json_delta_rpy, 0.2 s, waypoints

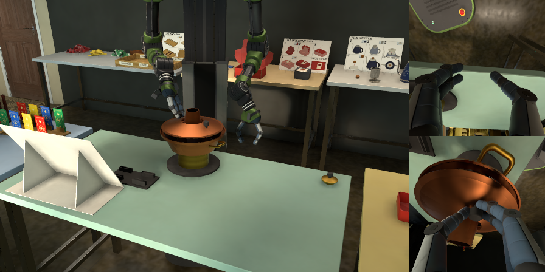R 371 -82 216, 22 38 -90, -98 13 -18, 11, tips 0 -19 144, 12 8 145, -12 12 147. L 281 229 63, 21 -7 -97, 34 94 0, 48, tips 0 33 146, 12 -32 146, -12 -32 147. Base. Camera 1799 143 736, -92 -7 -40, -8 100 -1

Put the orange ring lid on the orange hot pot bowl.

{"right": {"position": {"x": 0.3, "y": 0.2, "z": -12.2}, "rotation": {"roll": 0.9, "pitch": 0.0, "yaw": 0.4}, "grip": 0.00, "thumb": {"thumb_x": 0.0, "thumb_y": 23.2, "thumb_z": -10.2}, "index": {"index_x": 0.0, "index_y": -13.0, "index_z": -5.1}, "middle": {"middle_x": 0.0, "middle_y": -22.9, "middle_z": -12.9}}, "left": {"position": {"x": 0.1, "y": 0.0, "z": 0.0}, "thumb": {"thumb_x": 0.0, "thumb_y": -0.1, "thumb_z": 0.1}, "index": {"index_x": 0.0, "index_y": -0.1, "index_z": -0.1}, "middle": {"middle_x": 0.0, "middle_y": 0.0, "middle_z": -0.2}}, "base": {"forward": 0.0, "left": 0.1, "turn_left": 0.0}}
